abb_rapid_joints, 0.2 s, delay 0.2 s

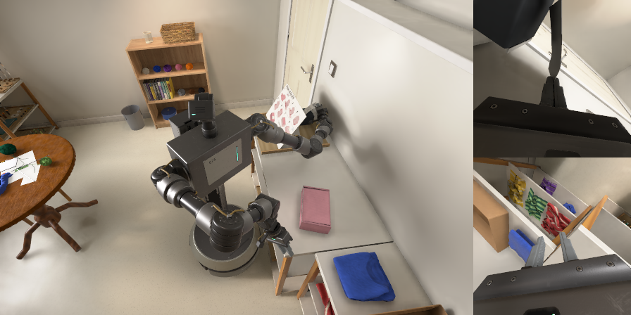R joints 102 0 -115 107 -67 -31 98, 551 -13 100, 57 8 -82, -81 -12 -57, 30. L joints 47 37 103 70 17 20 -116, 27 947 165, -73 69 1, -29 -31 90, 0. Torso joints 684. Base. Camera 737 -404 1127, -54 43 -72, 66 75 -5
T_ROB_R: MoveAbsJ [101.7,0.3,-115.5,107.4,-67.2,-30.9,98.0], vmax, fine, tool0;
T_ROB_R: g_MoveTo 29.8;
T_ROB_L: MoveAbsJ [47.5,37.0,103.2,69.8,17.1,20.4,-116.3], vmax, fine, tool0;
T_ROB_L: g_MoveTo 0.2;
Set_torso [684.4];
Set_base [0.0,0.0,0.0];

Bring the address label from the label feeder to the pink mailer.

T_ROB_R: MoveAbsJ [101.7,0.4,-115.5,107.4,-67.2,-31.0,98.0], vmax, fine, tool0;
T_ROB_L: MoveAbsJ [48.3,36.3,102.2,71.7,17.5,19.6,-116.8], vmax, fine, tool0;
T_ROB_L: g_MoveTo 0.0;
